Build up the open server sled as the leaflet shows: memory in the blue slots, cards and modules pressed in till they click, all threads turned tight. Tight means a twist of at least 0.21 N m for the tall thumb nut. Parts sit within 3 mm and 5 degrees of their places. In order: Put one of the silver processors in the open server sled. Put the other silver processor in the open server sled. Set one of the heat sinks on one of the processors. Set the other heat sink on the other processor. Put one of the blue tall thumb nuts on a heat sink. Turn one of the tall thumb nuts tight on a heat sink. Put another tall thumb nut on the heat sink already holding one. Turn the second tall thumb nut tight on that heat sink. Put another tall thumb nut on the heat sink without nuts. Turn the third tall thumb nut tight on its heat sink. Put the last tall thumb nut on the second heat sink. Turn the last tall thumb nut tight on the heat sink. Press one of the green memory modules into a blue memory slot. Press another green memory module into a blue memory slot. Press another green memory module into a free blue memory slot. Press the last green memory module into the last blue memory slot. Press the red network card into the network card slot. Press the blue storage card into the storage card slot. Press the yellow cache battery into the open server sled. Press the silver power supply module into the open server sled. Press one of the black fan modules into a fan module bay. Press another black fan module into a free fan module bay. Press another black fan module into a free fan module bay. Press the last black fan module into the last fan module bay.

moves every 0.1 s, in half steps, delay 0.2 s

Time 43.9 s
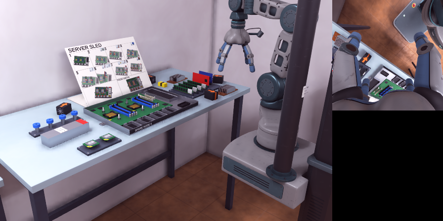C523 R577591599500600500423500436161t500407658i593500658m500593658r407500658e616534539

hold
R500494500
R500480500e500482500
R500464500e500464500
R500452500e500454500
R500448500e498456501
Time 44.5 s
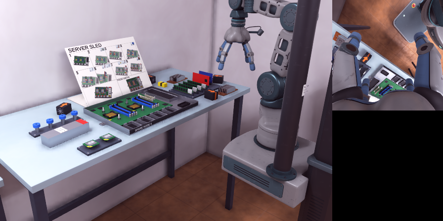C523 R577588599500600500423500436161t500407658i593500658m500593658r407500658e616533539

R500452500e500458500
R500464500e500458500
R500482500e502466499
hold
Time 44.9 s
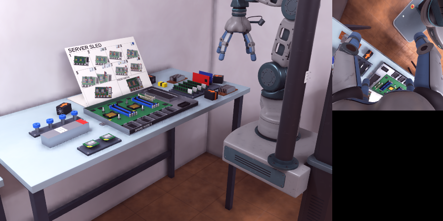C523 R577578599500600500423500436161t500407658i593500658m500593658r407500658e616524539

hold
hold
hold
hold
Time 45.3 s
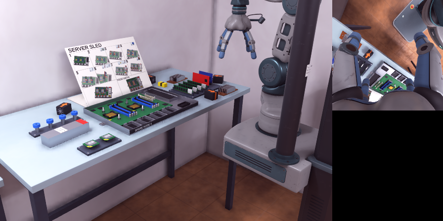C523 R577577599500600500423500436161t500407658i593500658m500593658r407500658e616519539

R478504486t500508500i492500500m500492500r508500500
R455510473t500512500i488500500m500488500r512500500
R431516460500498500500t500511500i489500500m500489500r511500500
R422520454t500511499i490500499m500490499r510500499
R419524449500498500500t500511500i489500500m500489500r511500500
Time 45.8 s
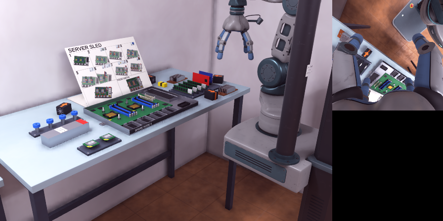C523 R573578597500600500423500436154t500414658i587500658m500587658r413500658e615520538

R417524450t500511500i489500500m500489500r511500500
R417524450500498500500t500512500i489500500m500489500r511500500
R417524450498498501500t500511500i489500500m500489500r511500500
R417524450t500511500i489500500m500489500r511500500
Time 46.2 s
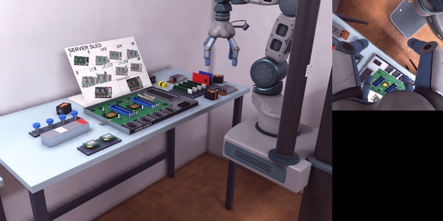C523 R556583587500600500424501435127t500428658i574500658m500574658r426500658e612520540

R417524450499498503500t500512500i489500500m500489500r511500500
R417524450t500512500i489500500m500489500r511500500
R417524450500498500500t500512500i489500500m500489500r511500500
R417524450500496500500t500512500i488500500m500488500r512500500
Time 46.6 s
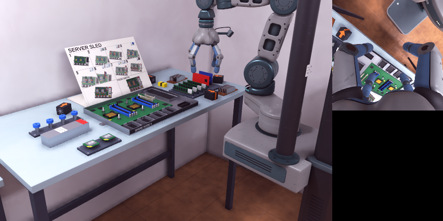C523 R539588576500600500425500434101t500442658i561500658m500561658r439500658e603520544

R417526450t500512500i488500500m500488500r512500500
R419524451t500507500i487500500m500487500r513500500
R419524451t500506500i488500500m500488500r512500500
R417524450498498501500i494500500m500494500r506500500
